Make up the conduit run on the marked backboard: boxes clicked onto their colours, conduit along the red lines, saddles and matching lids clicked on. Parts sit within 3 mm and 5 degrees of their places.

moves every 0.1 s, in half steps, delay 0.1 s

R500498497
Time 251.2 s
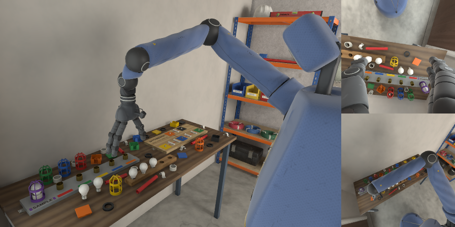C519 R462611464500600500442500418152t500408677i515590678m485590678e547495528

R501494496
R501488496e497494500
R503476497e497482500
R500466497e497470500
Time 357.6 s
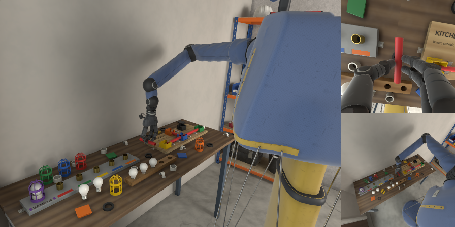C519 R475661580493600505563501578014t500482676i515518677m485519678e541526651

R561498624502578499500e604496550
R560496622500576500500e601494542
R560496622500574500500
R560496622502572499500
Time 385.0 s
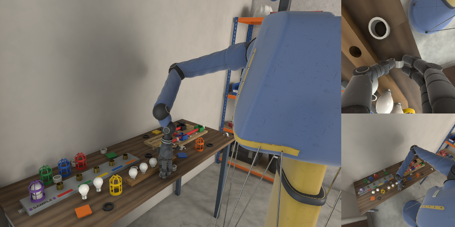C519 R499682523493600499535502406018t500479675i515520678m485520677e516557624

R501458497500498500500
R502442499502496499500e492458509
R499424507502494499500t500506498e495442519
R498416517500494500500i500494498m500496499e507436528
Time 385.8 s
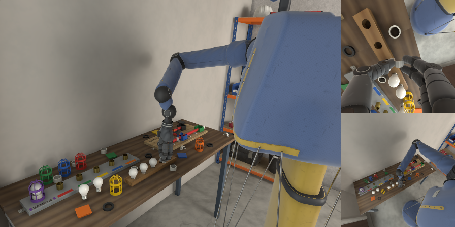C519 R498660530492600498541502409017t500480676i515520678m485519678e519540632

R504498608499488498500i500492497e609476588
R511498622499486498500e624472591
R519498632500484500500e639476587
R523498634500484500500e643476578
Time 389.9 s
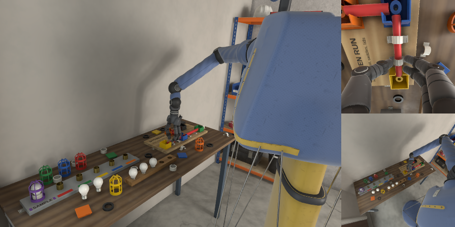C519 R511673616497600497570500429027t500475676i515525678m485524678e592529668

R525488475507486496500
R522498478505490497500
R517506486
R509508492
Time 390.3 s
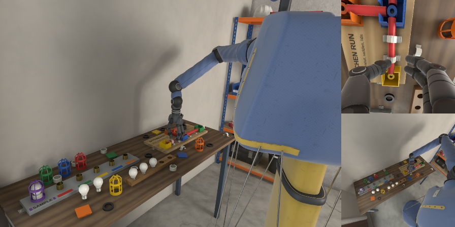C519 R516670612499600501576501435034t500471676i515527678m485527678e590528668

R504508495
hold
hold
Rt500500501
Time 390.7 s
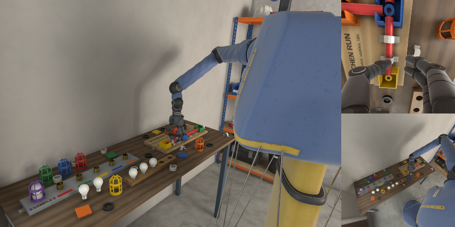C519 R517672611500600501576501436034t500471676i515527678m485527678e589529668

hold
R502502499
R502506499
R503510496
R504518495t500499501
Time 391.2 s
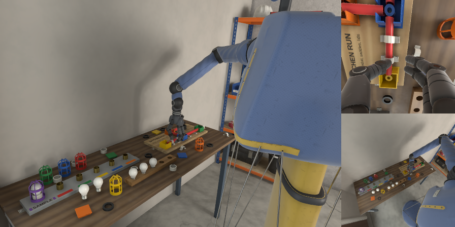C519 R516672611499600501576501436033t500472676i515527678m485527678e590529668

R504524495t500498501
R504528495
R504532495497498495500
R506532494t500496503
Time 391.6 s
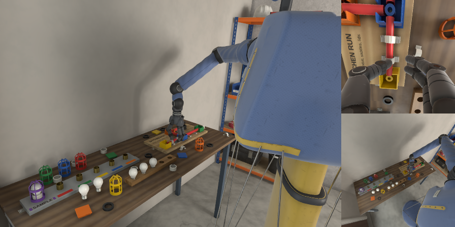C519 R516672612497600503576504435031t500473675i515527678m485527678e590529668

R506528494t500495504
R508516493t500494504
R509506495493498492500t500493505
R508500498493490492500
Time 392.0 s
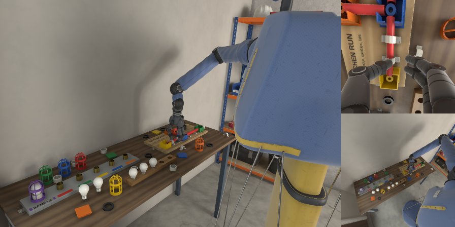C519 R516672612497600503576504436031t500473675i515527678m485527678e590529668

R506500499496482493500t500494504
R504500500497486495500
R503502498498494497500t500494502
hold
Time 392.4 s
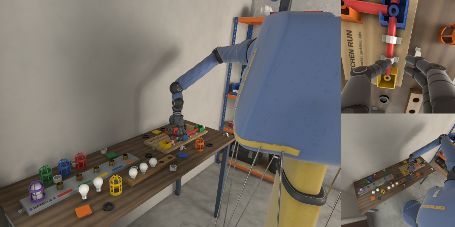C519 R517671612499600502582502442034t500471678i515527678m485527678e590529668

Rt500496500
R503500496499498498500t500495500i500502500m500502500
R503488496499494498500t500493499i500504500m500504500
R507472496499484498500t500495499
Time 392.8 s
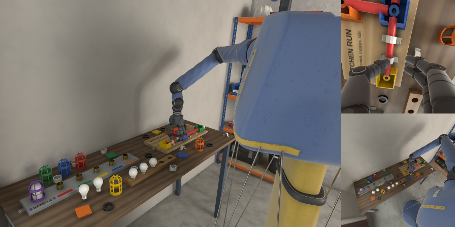C519 R517672612499600501583501444039t500466678i515528678m485528678e590529668

R517470490499462498500t500501499e516482505
R529480486500442500500t500503499e520488503
R532490484500430500500e521490504
R532496487500426500500t500502499
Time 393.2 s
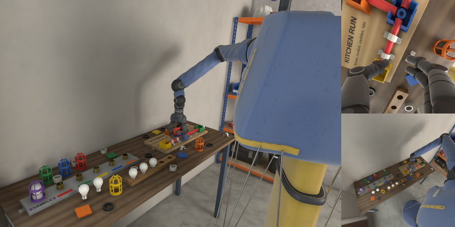C519 R521667610500600501596501471043t500465677i515531678m485531678e593526668

R527496487500426500500
R530500488499426498500
R529502486499426498500
R529506486500428500500
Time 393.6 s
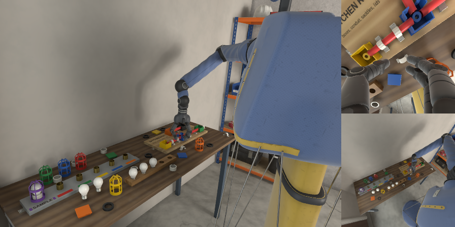C519 R527667608500600500597500525042t500467676i515531678m485531678e597526669

R524516489500436500500e510502501
R518524492500450500500e500502500
R510524494500470500500
R504520495
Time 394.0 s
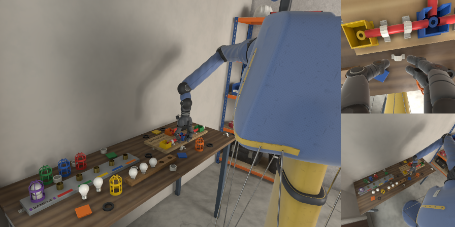C519 R531671606500600500578500562042t500467676i515531678m485531678e598526669

R501510497
hold
hold
hold
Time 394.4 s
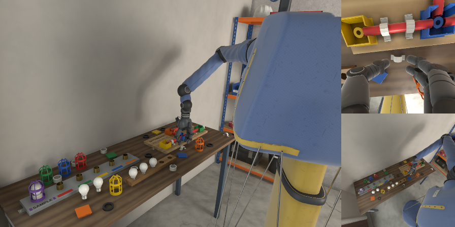C519 R531674606500600500577500564042t500467676i515531678m485531678e597527669

R499510498500498500500
R496524497502496499500
R498532497
R499532498501498502500
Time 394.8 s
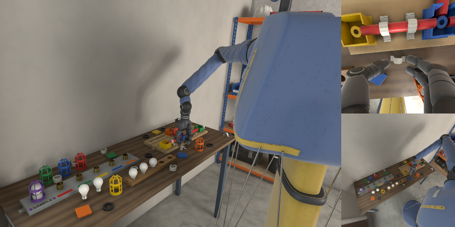C519 R531677606500600500576500565042t500467676i515531678m485531678e595529669

R502526499
R503516498
R501506497500500500500
hold
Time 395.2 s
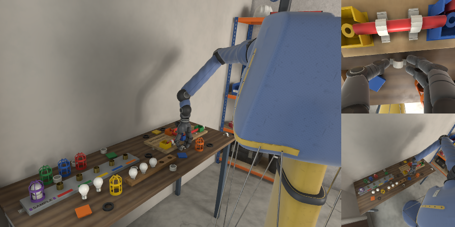C519 R531682606500600500575500566042t500467676i515531678m485531678e593531668

hold
hold
Rt500508500i500492500m500491500
Rt500511500i500488500m500488500
Rt500511500i500488500m500488500
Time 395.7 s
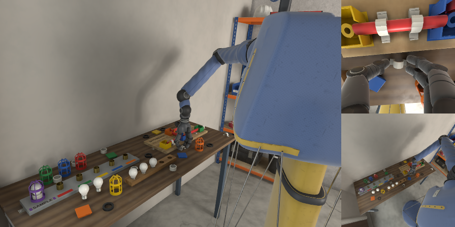C519 R531683606500600500575500566039t500468676i515530678m485530678e593531668

Rt500502499i500498499m500498499
Rt500503499i500499499m500496498
Rt500504498i500499499m500495497
Rt500507498i500497499m500493498
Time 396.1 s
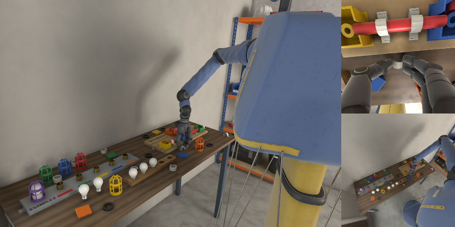C519 R531683606500600500575500566025t500475676i515521677m485524678e593531668

Ri500496499m500492498
Rt500507498m500491497
Ri500497499m500490497
Rm500489496
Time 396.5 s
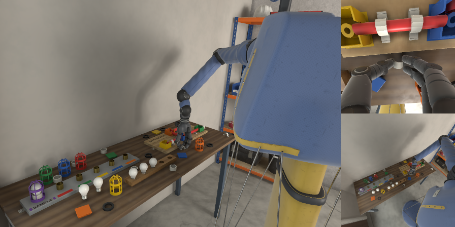C519 R531683606500600500575500566022t500477676i515518677m485524679e593531668

R501492497
R501484497
R502470499500504500500t500507498m500490497
R504456503500512500500
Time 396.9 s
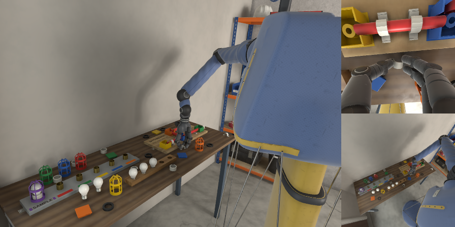C519 R531681606500600500575500566021t500477676i515518676m485524679e593531668

R505444513500524500500
R510436531502538499500
R515442551501552497500e561470507
R519454570501564497500
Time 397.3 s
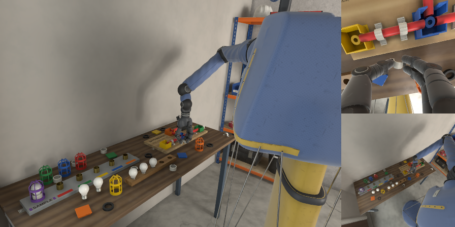C519 R532671610500600500585500552021t500477676i515518676m485524679e601527669

R520470581501570497500
R524482583501572497500
R521490582501572497500
R522494584501572497500
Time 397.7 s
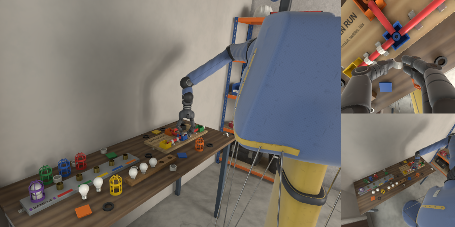C519 R536664626502600500600498506021t500477676i515518676m485525679e616523670

R522498584501568497500
R524502583502562499500
R522506575502552499500
R517508564502540499500
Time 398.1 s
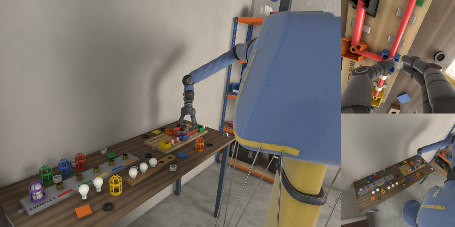C519 R540665643503600498591496458021t500477676i515518676m485525679e627521669

R511514544502526499500
R507520521500514500500
R504524507
R503520501
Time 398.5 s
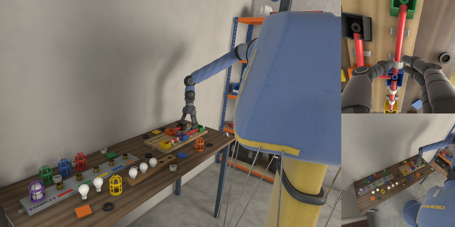C519 R543668654503600497580496440021t500477676i515518676m485525679e629521669

R501512497
hold
hold
hold
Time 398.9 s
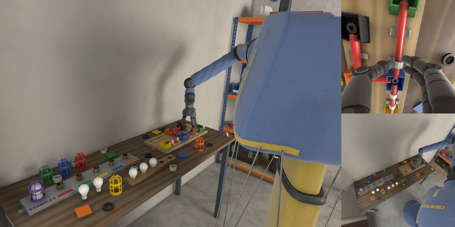C519 R543672654503600497579496439021t500477676i515518676m485525679e628522669

R501502497500498500500
R500506500499496503500
R500506500
R502506499
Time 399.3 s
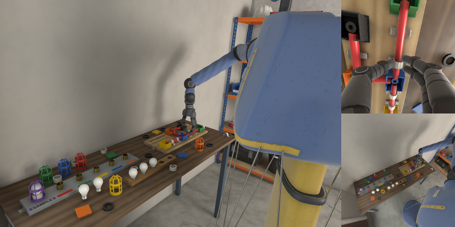C519 R543673654503600497580496440021t500477676i515518676m485525679e628522669

R503508496
R503510496
R501510497
R501508497
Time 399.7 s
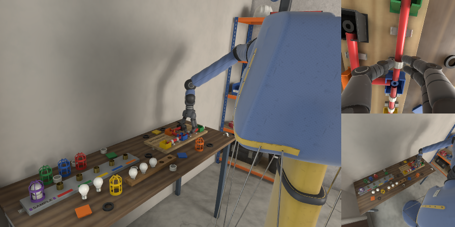C519 R543675654502600497581496441021t500477676i515518676m485525679e627523669

R502506499e485500502
R502504499t500507498
Rt500507498i500497500m500496499
Ri500496499
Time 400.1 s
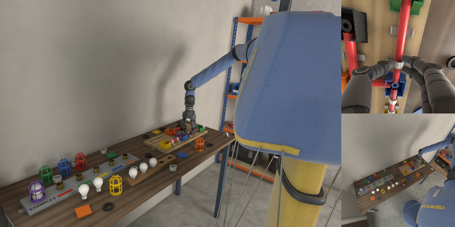C519 R543677654502600497581496441018t500478676i515518676m485520677e625523669

hold
Rm500495499
Rt500505498i500497499m500496499
Rt500502500i500499500m500499500
R503502496t500499500i500501500m500501500
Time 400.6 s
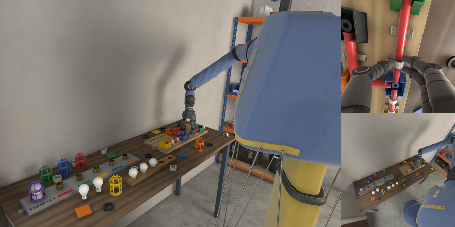C519 R543677654502600497580497441019t500478676i515518677m485520677e626523669

Rt500498500i500502500m500502500
R503498498t500496500i500503500m500503500
R503488498t500495500i500504500m500504500
R504478495
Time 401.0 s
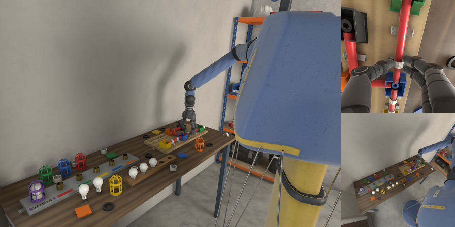C519 R543677654502600497580497441023t500476676i515521677m485523678e626523669

R507468492503504501500t500497500i500504500m500503500
R512464489505508502500t500498501i500504501m500502500
R519472480506508503500m500502500
R526484476504508503500i500503501
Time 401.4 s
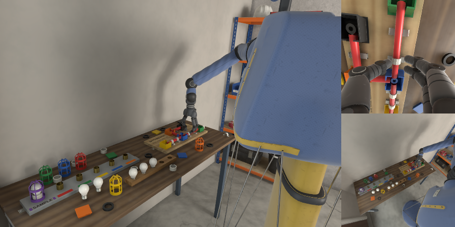C519 R544671653501600499578499438031t500472676i515525677m485526678e630521669

R524498477
R516504484501502502500
R509508492
R504508495
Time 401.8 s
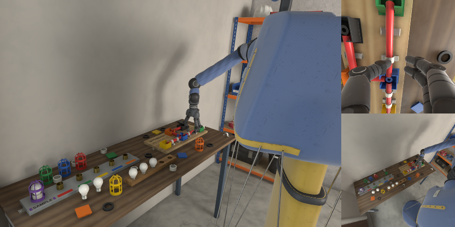C519 R548671650500600501577501436033t500471676i515527678m485527678e635521668

R501504497
hold
hold
Rt500499500
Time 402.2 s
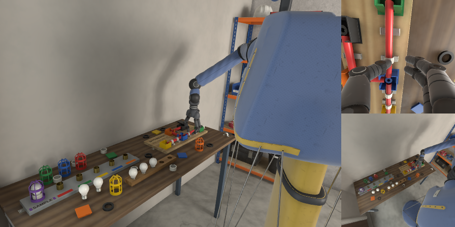C519 R548672650499600501576501436033t500472676i515527678m485527678e635521668

R503504496
R503508496t500498501
R503512498
R503520498
R503528498t500498502
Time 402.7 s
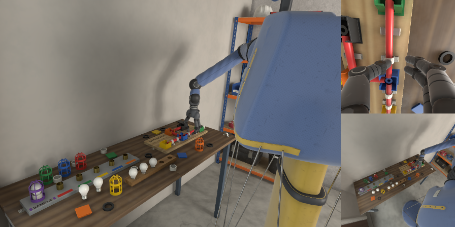C519 R548672650498600502576502436033t500472675i515527678m485527678e635521668

R504532495
R506532494t500496503
Rt500495504
R506524494t500494504
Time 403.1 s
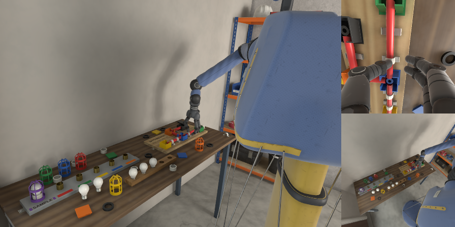C519 R548673650496600504576505435031t500474674i515527678m485527678e635521668

R506510494t500494505
R503502494493504492500t500493505
R501500493493514492500
R501500493496516493500
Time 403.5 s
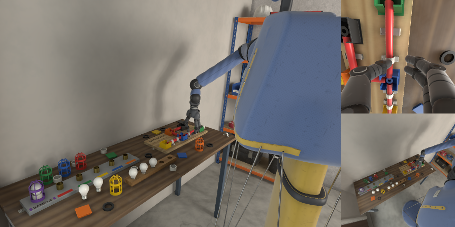C519 R548672650497600502575504433032t500472677i515527678m485527678e636521668

Rt500494502
hold
Rt500495501
hold
R502494499t500491500i500504500m500504500
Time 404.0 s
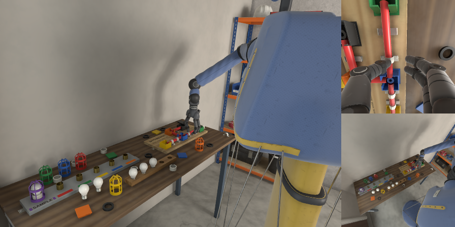C519 R548672649499600502571502429034t500470678i515527678m485527678e634521668

R503476501t500491500
R507462512498502501500t500497498
R519458530500504500500t500503498
R534464557500506500500
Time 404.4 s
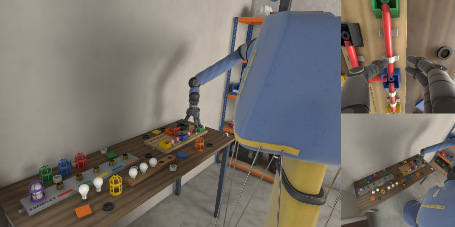C519 R549668650500600501570501429046t500462678i515531678m485531678e637520668

R544472583500508500500
R554482600499510498500t500502500e560496485
R557488610500512500500e553500484
R559492614500512500500e543500487
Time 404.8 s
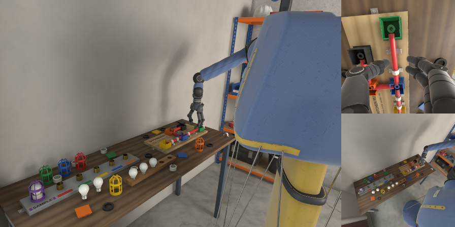C519 R557662666500600501566501425043t500466676i515531678m485531678e649518665

R562496614500512500500e529498491
R559502614502512499500e518498495
R558506612502512499500e507498496
R554514600502512499500e496500500
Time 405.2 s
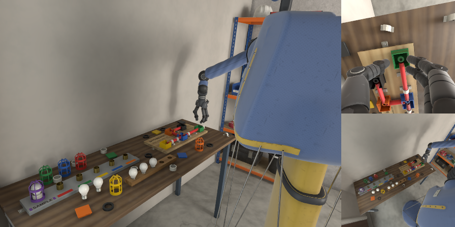C519 R570662691500600500559500420042t500467677i515531678m485531678e658518662

R545524585503508501500e482502508
R532532560503506501500e473504508
R519536533
R509532511
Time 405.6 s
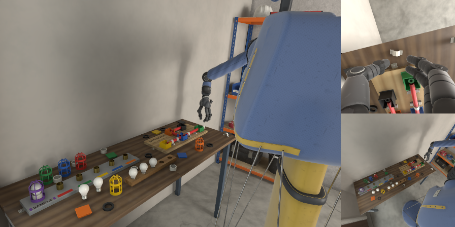C519 R579668709500600499554500416042t500467677i515531678m485531678e656518663

R504524500
R503514496
hold
hold
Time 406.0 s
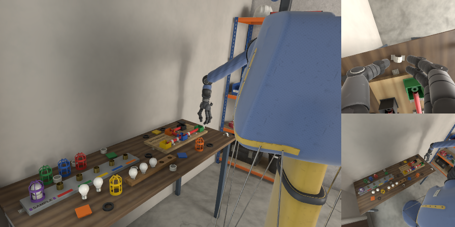C519 R580674711500600500554500416041t500467677i515531678m485531678e653518664

hold
hold
R499496498
hold
hold
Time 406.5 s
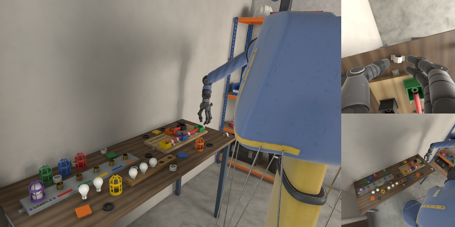C519 R580674711500600500554500416041t500467677i515531678m485531678e653518664

R501496497
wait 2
R501510497
R500524496500502500500
R501530497
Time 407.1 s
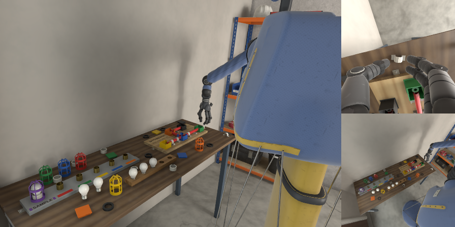C519 R580675711500600500554500416041t500467677i515531678m485531678e652519664

R502530499
R501524497
R500514496
R503504496
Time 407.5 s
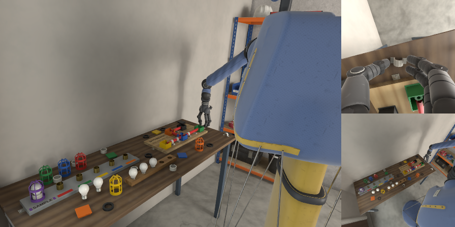C519 R580682711500600500553500415041t500467677i515531678m485531678e647520666

hold
hold
Rt500504500i500496500m500497500
Rt500512500i500489500m500489500
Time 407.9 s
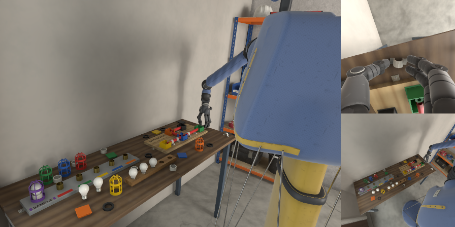C519 R580682711500600500553500415041t500467677i515531678m485531678e646520666

Rt500512500i500489500m500489500
Rt500504500i500498500m500497500
Rt500503499i500497500m500498500
Rt500506498i500495499m500496499
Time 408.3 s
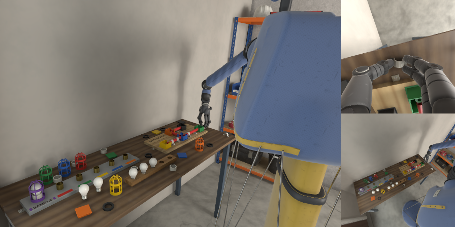C519 R580683711500600500553500415022t500478677i515522678m485522678e646520666

Rt500507498m500494499
Rt500504499m500496499
Rt500504498
hold
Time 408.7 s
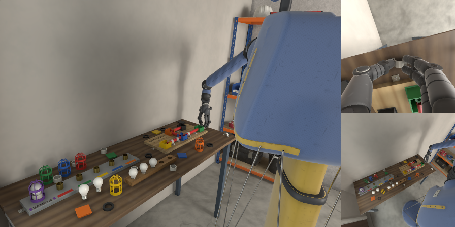C519 R580682711500600500553500415019t500479676i515521678m485520678e646520666

Rt500505498i500495498m500497499
Rt500505499
hold
R503498498
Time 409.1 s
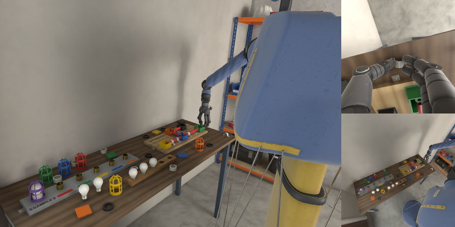C519 R580683711500600500553500415019t500479676i515521678m485520677e646520666

hold
hold
hold
R503486496t500506498i500495499m500496499
R503474496
